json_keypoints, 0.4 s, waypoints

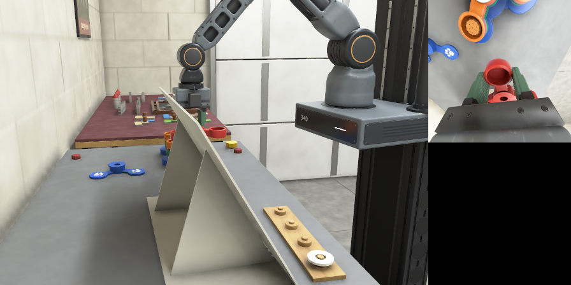R 535 -75 136, 1 0 -100, -100 7 -1, 46. Base. Camera 859 952 360, -34 -90 -25, -93 36 -1
{"arm": {"points": [533.9, -74.4, 256.4, 567.8, -77.1, 136.7, 502.1, -72.8, 136.1]}, "base": [0.0, 0.0, 0.000]}

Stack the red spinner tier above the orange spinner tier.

{"arm": {"points": [510.4, -176.0, 309.5, 538.6, -171.6, 189.6, 483.5, -181.6, 189.4]}, "base": [-0.2, 0.0, 0.000]}
